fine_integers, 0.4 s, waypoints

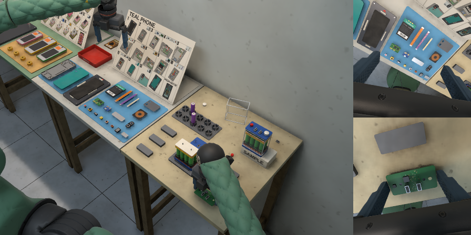R 477 -486 824, 0 0 -100, -36 -93 0, 85. L 846 57 1096, 0 0 -100, 0 -100 0, 110. Camera -189 -636 1882, 66 26 -71, 37 -93 0
47673,-48584,82358,30857,-5711,67,8539,84583,5668,109609,-31392,-6,26,11000

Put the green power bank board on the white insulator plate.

47666,-48606,82664,30852,-5715,71,7593,84591,5645,109597,-31392,-2,45,11000
